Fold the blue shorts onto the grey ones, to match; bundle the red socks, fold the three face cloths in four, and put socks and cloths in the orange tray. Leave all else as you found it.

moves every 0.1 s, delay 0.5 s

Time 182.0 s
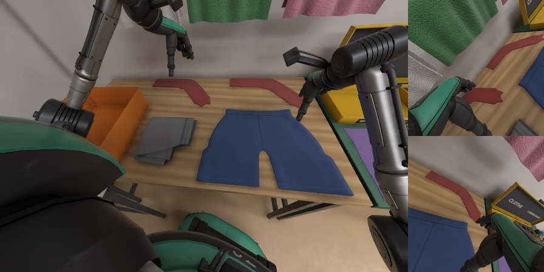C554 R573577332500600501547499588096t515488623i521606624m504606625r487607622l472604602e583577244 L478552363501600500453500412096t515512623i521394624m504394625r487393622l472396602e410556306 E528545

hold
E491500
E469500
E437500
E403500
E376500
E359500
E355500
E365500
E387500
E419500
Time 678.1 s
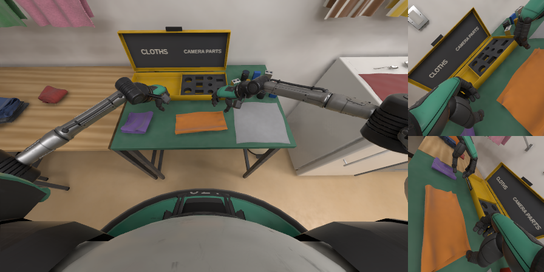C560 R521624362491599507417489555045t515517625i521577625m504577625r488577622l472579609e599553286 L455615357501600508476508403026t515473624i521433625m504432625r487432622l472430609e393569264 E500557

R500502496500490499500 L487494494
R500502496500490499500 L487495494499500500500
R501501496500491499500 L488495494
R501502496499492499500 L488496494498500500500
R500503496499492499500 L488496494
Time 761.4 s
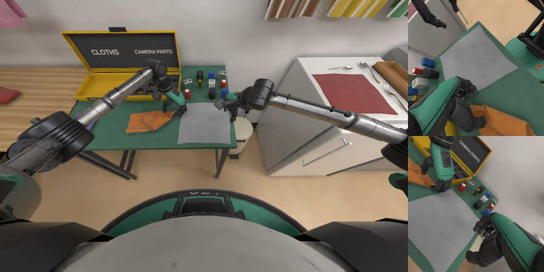C560 R528610340500600500476500597047t515516625i521578625m504578625r488579621l473581609e609557274 L464625355462592497408461494052t515486624i521420625m504420625r487420622l472417609e417568287 E500557

R503499500 L501493498501492494500
R503499500 L501494498501491494500
R503500500 L501493498502489494500
R503500500 L501494497502488494500
R504500500 L501494497502486494500
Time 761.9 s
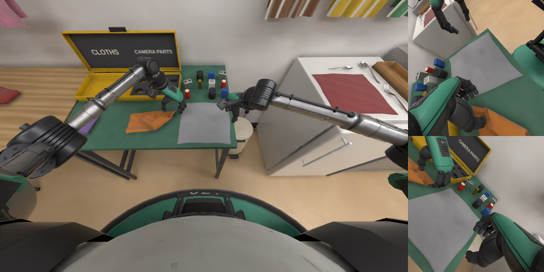C560 R530610340500600500476500597047t515516625i521578625m504578625r488579621l473581609e610556273 L465621354472596495405472484052t515487624i521420625m504420625r487420622l472417609e412569284 E500557

R504499499 L502495498502485494500
R503499499 L501495498503484495500e488501488
R503500500 L502496497503484496500
R503500500 L502497497502484496500
R504500500 L502499497502484497500
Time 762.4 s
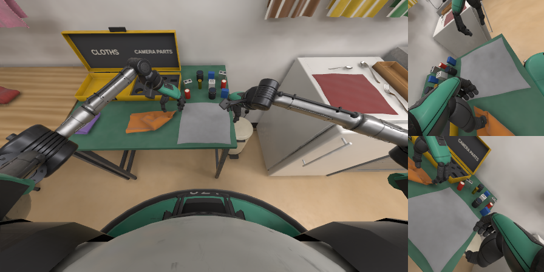C560 R531610340500600500476500597047t515516625i521578625m504578625r488579621l473581609e611556272 L466618353484598494408483465052t515487624i521420625m504420625r487420622l472417609e407571278 E500557

R504499500 L502499498502485498500
R504500500 L502500498502485498500
R503500500 L502500499502485498500
R503500500 L502500498502485499500
R503499500 L502500498502485499500
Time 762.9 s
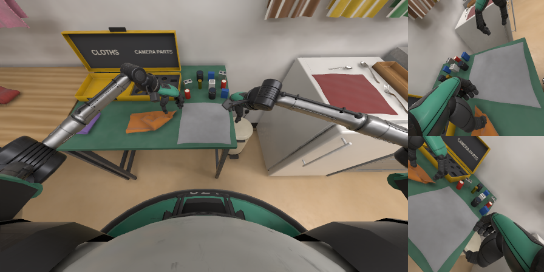C560 R533610340500600500476500597047t515516625i521578625m504578625r488579621l473581609e612555271 L467616352494600495421492439052t515487624i521420625m504420625r487420622l472417609e402572272 E500557

R503499500 L502500498502485499500
R503499500 L502500498501486499500
R503500500 L502499499501486500500
R502500500 L502500499501487500500
R502500500 L502500499501488500500
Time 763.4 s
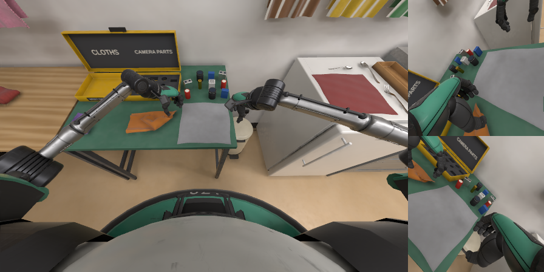C560 R535611340500600500476500597047t515516625i521578625m504578625r488579621l473581609e613555270 L469616351498600497441497419052t515487624i521420625m504420625r487420622l472417609e401575268 E500557

R502500500 L502500499501488500500
R502500500 L501500499500489500500
R502499500 L501500500500491500500
L501499500500495501500
L501500500500498501500
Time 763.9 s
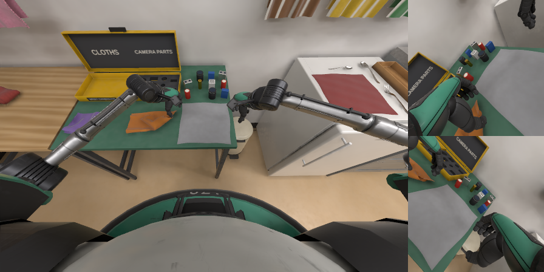C560 R536610340500600500476500597047t515516625i521578625m504578625r488579621l473581609e614554269 L469616351500600499464499407052t515487624i521420625m504420625r487420622l472417609e404578266 E500557

L500500500
hold
hold
hold
hold
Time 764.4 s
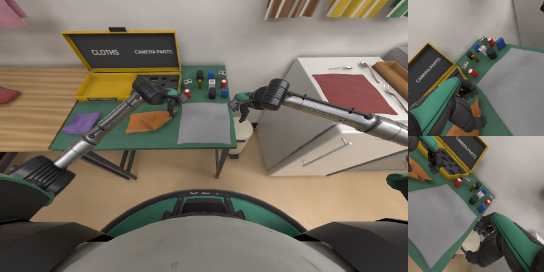C560 R537610340500600500476500597047t515516625i521578625m504578625r488579621l473581609e614554269 L470616351500600500479500402052t515487624i521420625m504420625r487420622l472417609e406580266 E500557

R499500500
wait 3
B500502500
B500509500
B500518500
R497499500500500500500 B500528500
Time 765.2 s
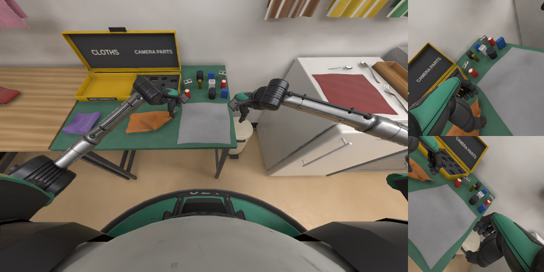C560 R537610340500600500476500597047t515516625i521578625m504578625r488579621l473581609e614554269 L470616351500600500479500402052t515487624i521420625m504420625r487420622l472417609e406580266 E500557

B500537500
B500545499
B500550499
B500555500
B500557500
B500559500
